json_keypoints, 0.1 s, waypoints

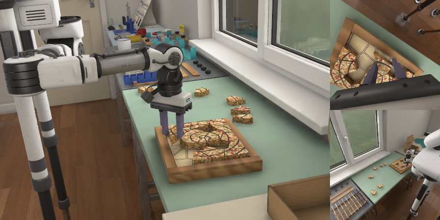R 519 -280 79, -1 1 -100, -70 71 1, 39. Base. Camera 320 -1262 542, 17 92 -37, 98 -21 -7
{"arm": {"points": [520.0, -281.1, 198.7, 540.2, -300.8, 78.4, 498.6, -258.7, 79.1]}, "base": [0.0, 0.0, 0.000]}

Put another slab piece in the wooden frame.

{"arm": {"points": [520.1, -280.9, 178.7, 539.6, -300.2, 58.4, 499.2, -259.4, 59.1]}, "base": [-0.1, 0.0, 0.000]}
